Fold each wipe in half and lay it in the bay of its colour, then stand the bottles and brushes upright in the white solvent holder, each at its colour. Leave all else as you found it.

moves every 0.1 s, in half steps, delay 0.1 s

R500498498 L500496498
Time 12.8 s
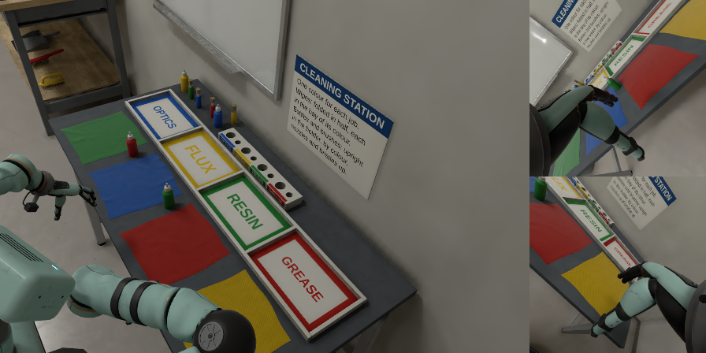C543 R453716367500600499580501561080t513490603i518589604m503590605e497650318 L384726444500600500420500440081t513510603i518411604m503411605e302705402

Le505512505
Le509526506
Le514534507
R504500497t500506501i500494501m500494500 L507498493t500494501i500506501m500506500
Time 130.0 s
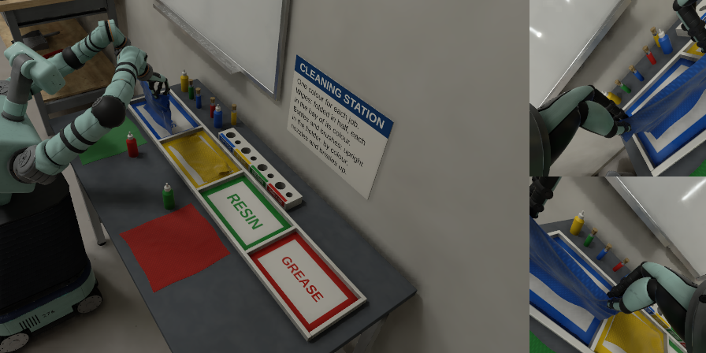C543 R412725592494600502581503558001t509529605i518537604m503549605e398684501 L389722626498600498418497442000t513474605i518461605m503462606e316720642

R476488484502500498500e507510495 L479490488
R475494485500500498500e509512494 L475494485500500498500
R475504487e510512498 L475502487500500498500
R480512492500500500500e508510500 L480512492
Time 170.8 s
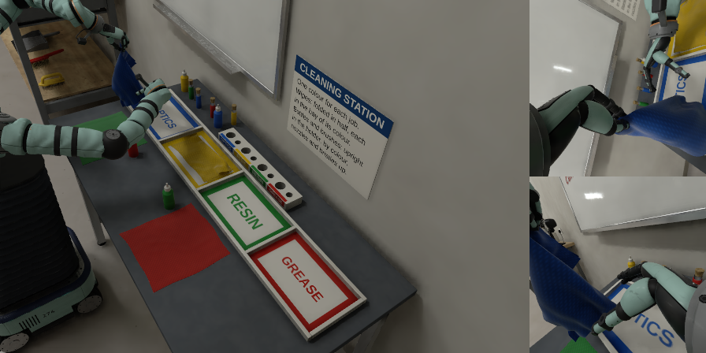C543 R399727604428553544552500585080t513491604i517587605m504587606e398707494 L377694618507592539402512488000t513469605i518457606m503458605e285657634

R476512515500502500500
R475514517
R474512515500502500500
R474512515
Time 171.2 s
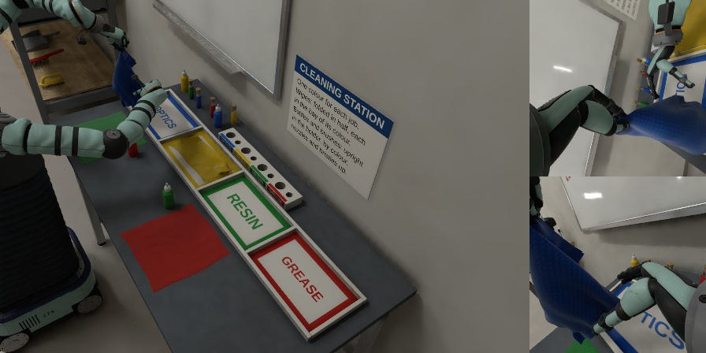C543 R395731608428553544553500585080t513491604i517587605m504587606e397709496 L377694618507592539402512488000t513469605i518457606m503458605e285657634

R474512515500502500500
R476512515
R478510514500502500500
R484508509
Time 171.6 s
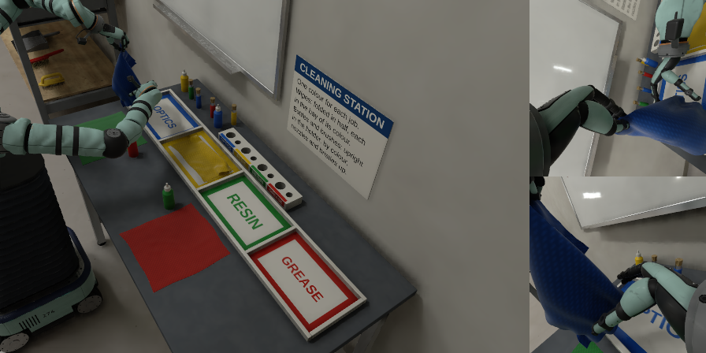C543 R390734612428553545554500584080t513491604i517587605m504587606e396710499 L377694618507592539402512488000t513469605i518457606m503458605e285657634

R489504506
R492500502
hold
hold
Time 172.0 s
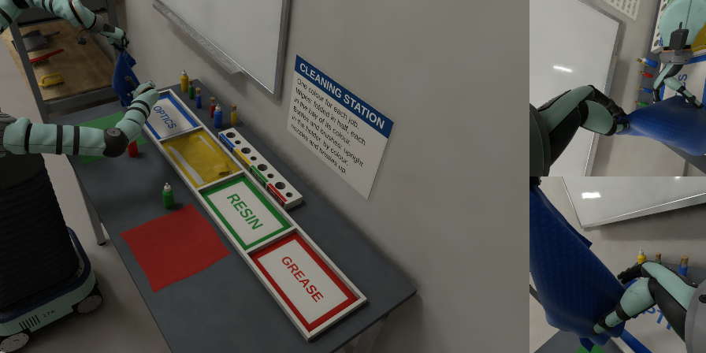C543 R387736614429553546554500584080t513491604i517587605m504587606e395711501 L377694618507592539402512488000t513469605i518457606m503458605e285657634

hold
Rt500504501i500498501m500499500
Rt500507501i500495501m500496500
hold
Rt500504500i500496500m500496500
Rt500503500i500497500m500496500
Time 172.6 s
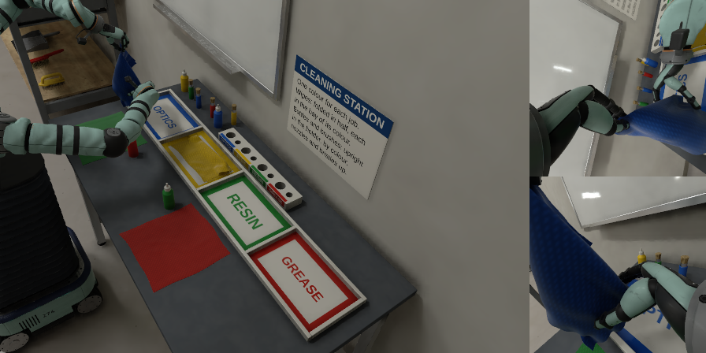C543 R387736614429553546554500584072t513498605i517582606m504583606e395711501 L377694618507592539402512488000t513469605i518457606m503458605e285657634

Rt500503500i500497500m500496500
Rt500503500i500497500m500496500
Rt500503500m500496500
Rt500503500i500498500m500496500
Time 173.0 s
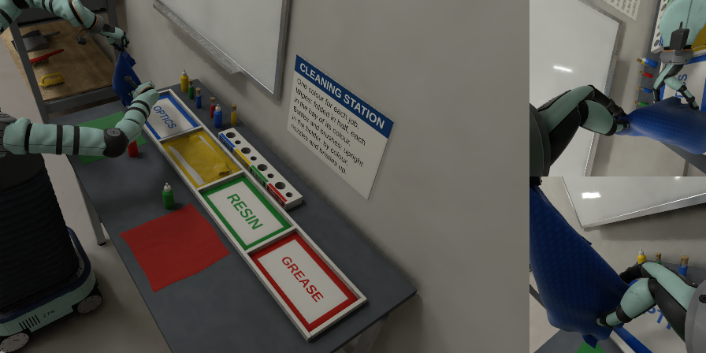C543 R387736614429553546554500584064t513501605i517578606m504579606e395711501 L377694618507592539402512488000t513469605i518457606m503458605e285657634

Rt500503500i500498500m500495500
Rt500503500i500498500m500495500
Rt500503500i500498500m500495500
Rt500503500i500498500m500495500
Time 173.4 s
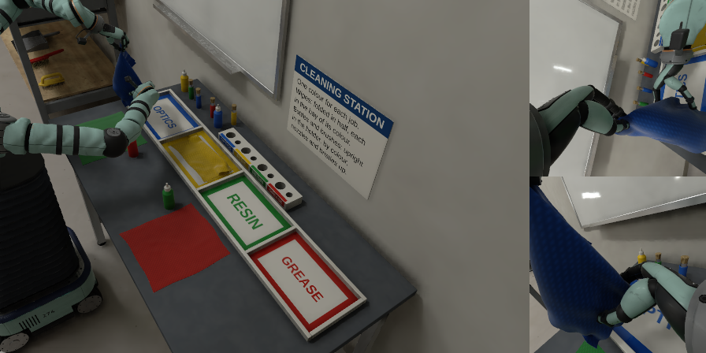C543 R387736614429553546554500584057t513505605i517576606m504573606e395711501 L377694618507592539402512488000t513469605i518457606m503458605e285657634

Ri500498500m500495500
Rt500503500i500497500m500495500
Rm500494500
Rt500503500i501498500m500494500
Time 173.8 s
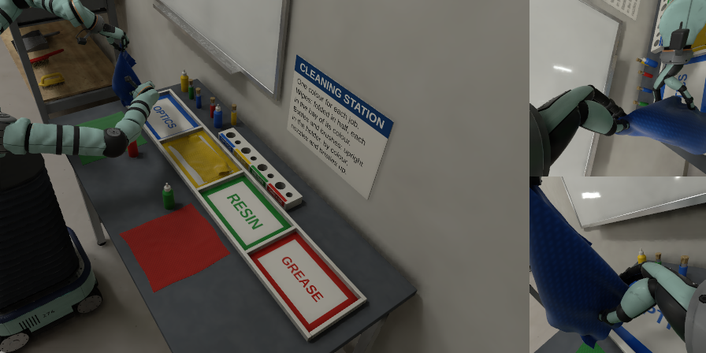C543 R387736614429553546554500584049t513508605i517573606m504567606e395711501 L377694618507592539402512488000t513469605i518457606m503458605e285657634

Rt500503500i501497500m500494500
Rt500504500m500494500
Ri500497500m500494500
Rt500504500i500497500m500494500
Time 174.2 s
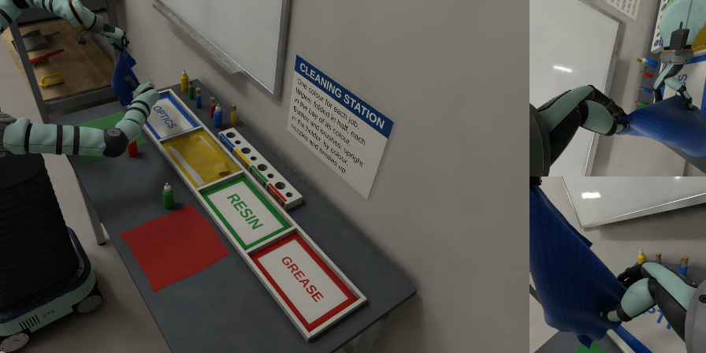C543 R387736614429553546554500584040t513511605i518570606m504559606e395711501 L377694618507592539402512488000t513469605i518457606m503458605e285657634

Rt500504500i500496500m500494500
Rt500505500i500495500m500494500
Rt500505500i500494500m500494500
Rt500506499i500494499m500494499
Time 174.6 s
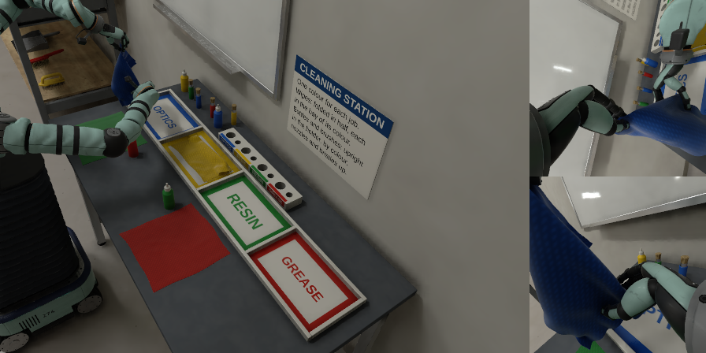C543 R387736614429553546554500584030t513516605i518565606m504552606e395711501 L377694618507592539402512488000t513469605i518457606m503458605e285657634

Rt500506499i500493499
Rt500505500i500494500
Rt500504500
Rt500504500i500496500
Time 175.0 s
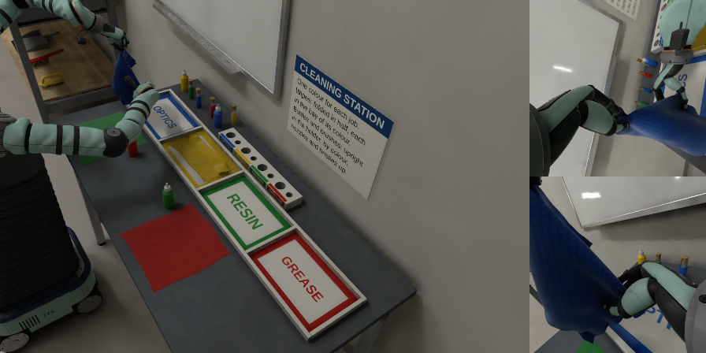C543 R387736614429553546554500584017t513522604i518557605m504547605e395711501 L377694618507592539402512488000t513469605i518457606m503458605e285657634

Rt500504500i500494500
Rt500504500
Rt500504500i500495500
Rt500505500i500495500
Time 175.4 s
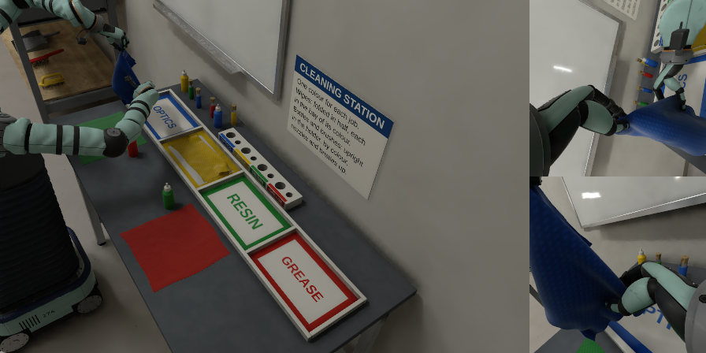C543 R387736614429553546554500584009t513527604i518551606m504547605e395711501 L377694618507592539402512488000t513469605i518457606m503458605e285657634

Rt500501500i500499500
Rt501513495i499491496m500495498
Rt503525488i499483492m500490496
Rt504529484i499480490m500489495
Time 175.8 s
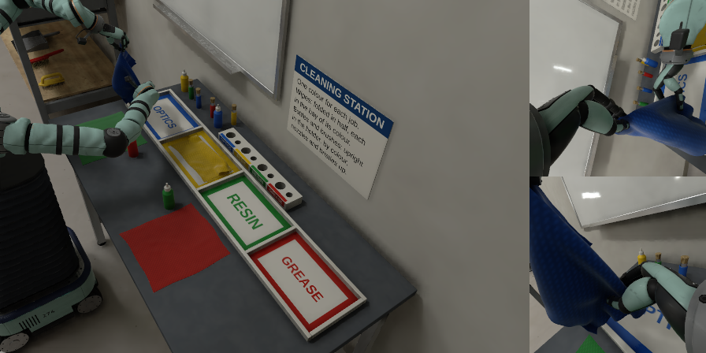C543 R387736614429553546554500584000t514533603i518546604m504545604e395711501 L377694618507592539402512488000t513469605i518457606m503458605e285657634

Rt503527485i497482491
Rt503523488i495487494m501492496
Rt503519491i498487494m502494497
Rt503515494i499489496m502495498
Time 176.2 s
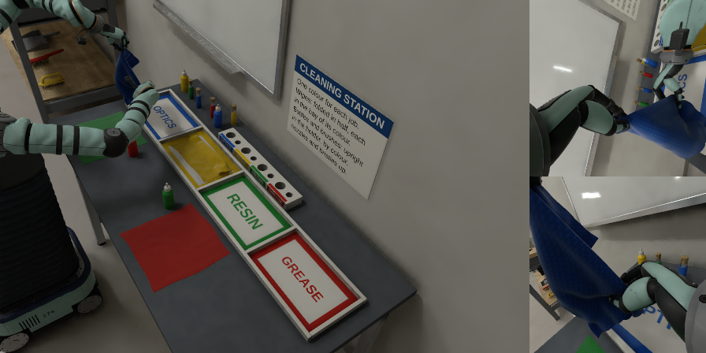C543 R387736614429553546554500584000t513536602i519544604m502543604e395711501 L377694618507592539402512488000t513469605i518457606m503458605e285657634

Rt501510497i497493498m501496499
Rt500506498i496496498m500497499
Rt500505499i497496499m500497499
Rt500503499i499497499
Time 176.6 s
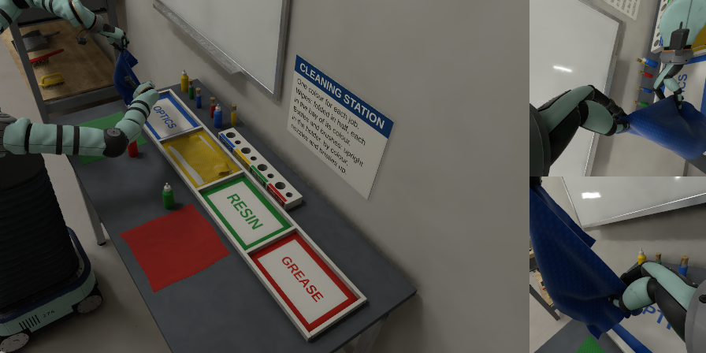C543 R387736614429553546554500584000t513535603i518545605m503543605e395711501 L377694618507592539402512488000t513469605i518457606m503458605e285657634

Rt501502499m500498499
Rt500501500i500497499
Rt500501500i499498499m500499500
Rt500501500
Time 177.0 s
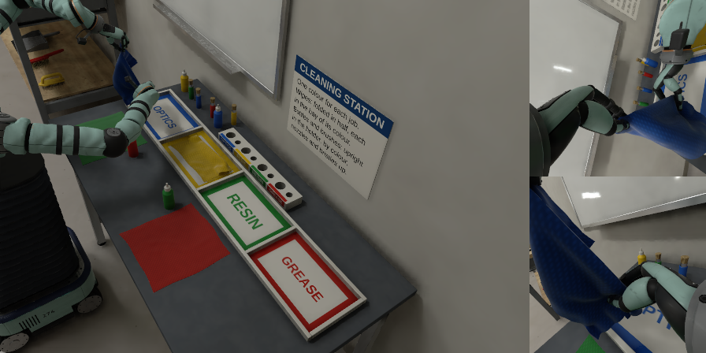C543 R387736614429553546554500584000t513534604i518545605m503542605e395711501 L377694618507592539402512488000t513469605i518457606m503458605e285657634

Rt501500500i500499500
Rt501500500i500499500
Rt499500500
Rt499500500
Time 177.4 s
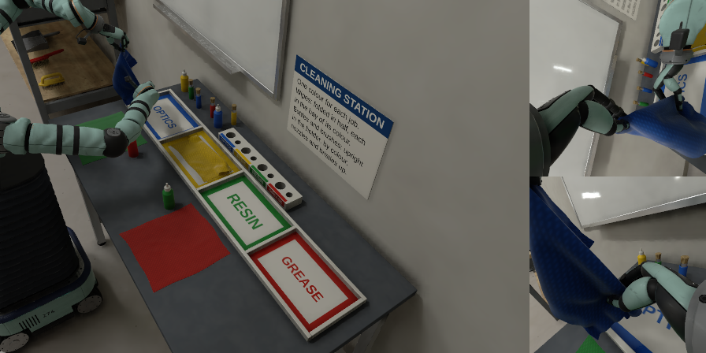C543 R387736614429553546554500584000t513533604i518545605m503542605e395711501 L377694618507592539402512488000t513469605i518457606m503458605e285657634

hold
hold
hold
hold
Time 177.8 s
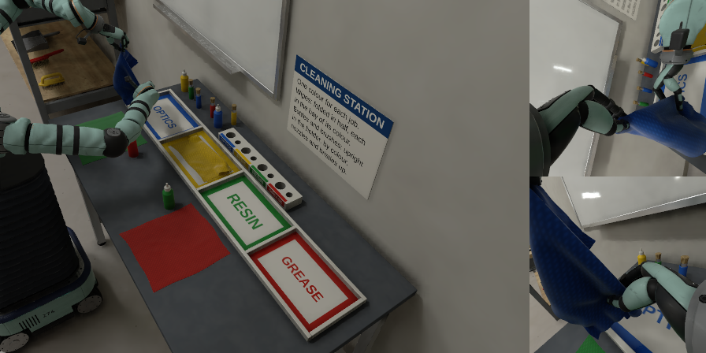C543 R387736614429553546554500584000t513533604i518545605m503542605e395711501 L377694618507592539402512488000t513469605i518457606m503458605e285657634

hold
hold
hold
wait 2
R499496494497502496500 L498498498500498500500
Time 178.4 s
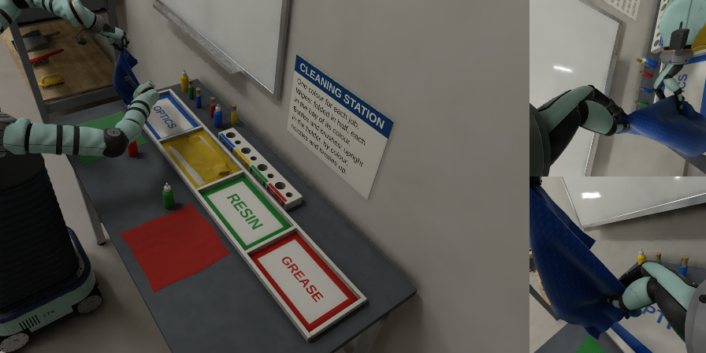C543 R387736614429553546554500584000t513533604i518545605m503542605e395711501 L377694618507592539402512488000t513469605i518457606m503458605e285657634

R502496487495504493500 L498498498498496498500
R505494483492504491500 L497500496494494499500
R506492480492504489500 L495502497494494499500
R509492474489506488500 L496502499494492499500
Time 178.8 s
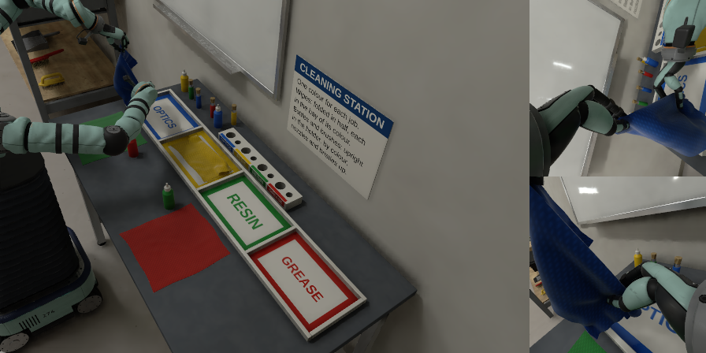C543 R388736611433559545556501583000t513533604i518545605m503542605e397707499 L377695618506593536402512484000t513469605i518457606m503458605e286657634

R510490469487508486500 L496504499492490500500
R510488467485508485500 L495506497492490500500
R510488467485508485500 L495508497492490500500
R509488465485508485500 L495510497490490500500
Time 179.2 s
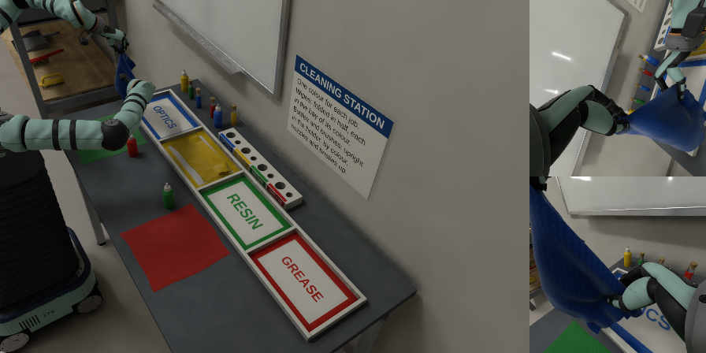C543 R392734605442570543562503579000t513533604i518545605m503542605e400698494 L376697617504595531404512476000t513469605i518457606m503458605e286657634

R507486464482508483500 L493512497490490500500
R507484462482508483500 L493514495492490500500
R507484464485508485500 L493516495491490498500
R506482466485508485500 L493516495489488498500
